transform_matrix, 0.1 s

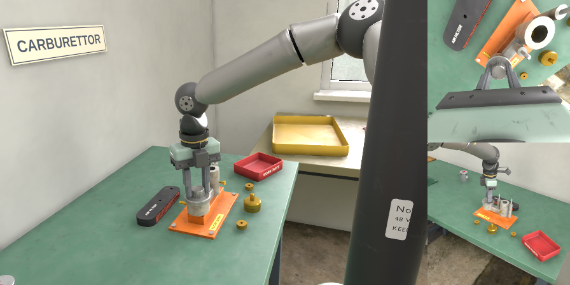R 314 490 97, 0 0 -100, 70 -71 0, 34. Camera -312 202 482, 87 33 -36, 35 -94 -3
matrix: 0.712 0.702 -0.003 0.314 0.702 -0.712 0.003 0.490 0.000 -0.004 -1.000 0.097; gripper: 0.034

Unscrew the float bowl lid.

matrix: 0.365 0.931 -0.004 0.314 0.931 -0.365 0.001 0.490 0.000 -0.004 -1.000 0.099; gripper: 0.024
